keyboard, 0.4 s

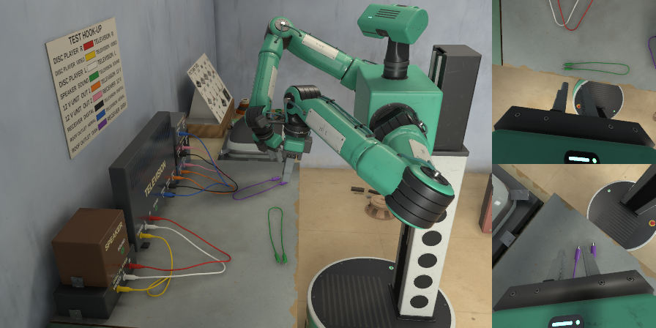R 98 714 1491, 33 89 30, 68 0 -74, 30. L 96 544 1031, -16 99 1, 11 0 99, 22. Base. Camera 809, -1 44 90, 100 2 0

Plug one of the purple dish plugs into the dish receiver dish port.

R> a6 f23 s8 i1 e17 l2 L> d17 r7 s4 l1
